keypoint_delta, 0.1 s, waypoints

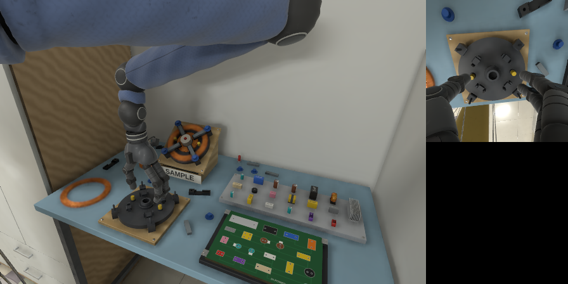R -209 490 648, 6 100 -3, 85 -7 -52, 100, tips 0 -67 177, 15 56 178, -15 56 178. Base. Camera 583, 1 44 90, 100 -1 0

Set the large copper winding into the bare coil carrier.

R477500518528498498467503499t500512500i500484491m500484491 B500500500
